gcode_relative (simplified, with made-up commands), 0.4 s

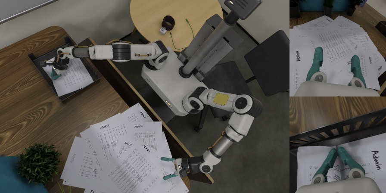R 585 -465 21, 57 -2 -82, -3 -100 0, 1. L 453 311 145, 71 -49 -50, -57 -82 0, 72. Camera 639 105 1046, -36 -14 -92, -74 65 19

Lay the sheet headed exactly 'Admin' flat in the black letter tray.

T1 G91 G1 X0.3 Y-0.7 Z-5.4 A0.0 B0.0 C0.0 S0.0
